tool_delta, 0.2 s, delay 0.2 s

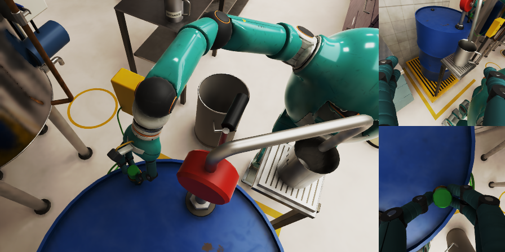R -116 564 201, -29 92 -26, -74 -5 67, 18, tips 0 -19 145, 12 16 146, -12 17 147. L 720 395 218, -85 45 -28, -36 -10 93, 126, tips 0 75 145, 12 -74 147, -12 -74 147. Camera 1649, 3 86 50, 100 -3 0

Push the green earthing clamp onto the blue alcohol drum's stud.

R494500515500500500485t500527487i500478490m500477489 L500500500
